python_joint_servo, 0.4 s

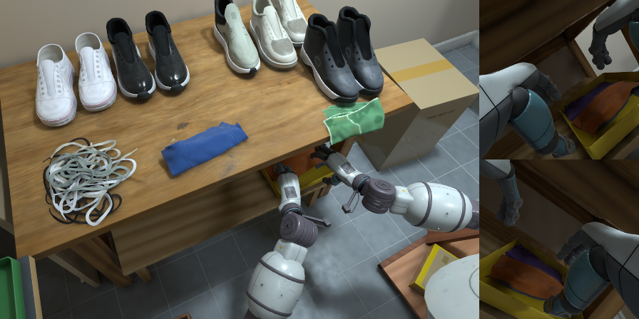R joints 67 55 -47 124 -11 -54 72, 786 -218 488, 55 3 -84, 84 5 55, 79, tips 21 9 154, 30 108 154, 6 108 155. L joints 63 19 -42 118 -13 -57 39, 783 -54 492, 53 -16 -83, -80 24 -55, 79, tips 21 -8 154, 30 -108 155, 6 -108 155. Torso joints 89. Base. Camera 342 345 1495, 50 -25 -83, -43 -90 1
right.servo_j([1.171, 0.964, -0.813, 2.160, -0.195, -0.935, 1.250])
right.gripper.move(0.079)
right.move_thumb(0.021, 0.009, 0.154)
right.move_index(0.030, 0.108, 0.154)
right.move_middle(0.006, 0.108, 0.155)
left.servo_j([1.100, 0.330, -0.735, 2.063, -0.224, -0.994, 0.679])
left.gripper.move(0.079)
left.move_thumb(0.021, -0.008, 0.154)
left.move_index(0.030, -0.108, 0.155)
left.move_middle(0.006, -0.108, 0.155)
torso.move(0.089)
base.move(0.000, 0.000, 0.000)

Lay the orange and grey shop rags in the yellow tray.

right.servo_j([1.115, 0.965, -0.812, 2.213, -0.289, -0.951, 1.291])
right.gripper.move(0.113)
right.move_thumb(0.021, -0.010, 0.153)
right.move_index(0.030, 0.125, 0.155)
right.move_middle(0.005, 0.126, 0.155)
left.servo_j([1.021, 0.361, -0.715, 2.135, -0.289, -0.980, 0.702])
left.gripper.move(0.112)
left.move_thumb(0.021, 0.010, 0.153)
left.move_index(0.030, -0.123, 0.155)
left.move_middle(0.006, -0.126, 0.155)
torso.move(0.090)
